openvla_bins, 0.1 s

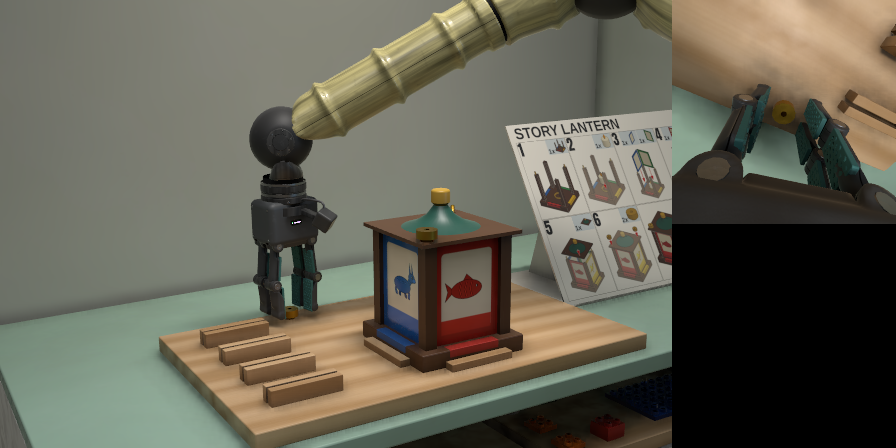R -68 108 1239, 3 97 23, -80 16 -58, 42. Camera 430, -3 -97 -22

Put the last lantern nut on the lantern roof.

128 128 129 128 128 128 95
